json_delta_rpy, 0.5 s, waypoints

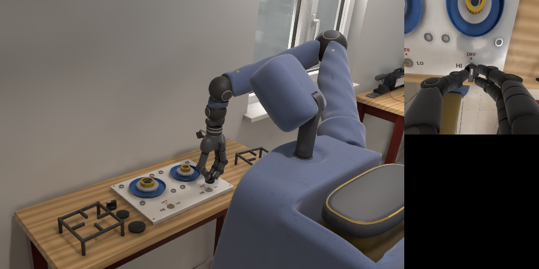R 605 -260 72, 1 0 -100, 2 -100 0, 12, tips 0 -17 176, 15 18 178, -15 18 178. Base. Camera -397 716 871, 67 -62 -41, -65 -75 6

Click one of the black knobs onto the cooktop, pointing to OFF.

{"arm": {"position": {"x": -1.8, "y": 1.0, "z": -13.5}, "rotation": {"roll": 0.4, "pitch": 0.2, "yaw": -0.1}, "grip": 0.00, "thumb": {"thumb_x": 0.0, "thumb_y": 15.5, "thumb_z": -7.0}, "index": {"index_x": 0.0, "index_y": -12.4, "index_z": -5.0}, "middle": {"middle_x": 0.0, "middle_y": -13.9, "middle_z": -5.2}}}
